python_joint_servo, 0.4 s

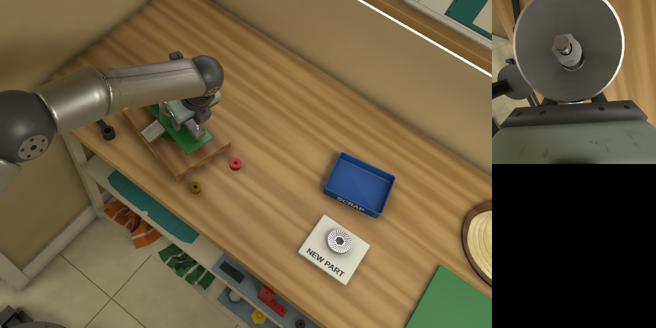R joints 7 52 -5 66 22 62 -96, 703 -50 120, 6 25 -97, 97 -24 0, 50. Torso joints 578. Base. Camera 228 -472 1052, 44 23 -87, 60 -79 10
arm.servo_j([0.116, 0.910, -0.087, 1.154, 0.377, 1.091, -1.675])
arm.gripper.move(0.050)
torso.move(0.578)
base.move(0.000, 0.000, 0.000)

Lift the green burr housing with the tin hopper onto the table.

arm.servo_j([0.117, 0.907, -0.087, 1.151, 0.376, 1.096, -1.673])
arm.gripper.move(0.001)
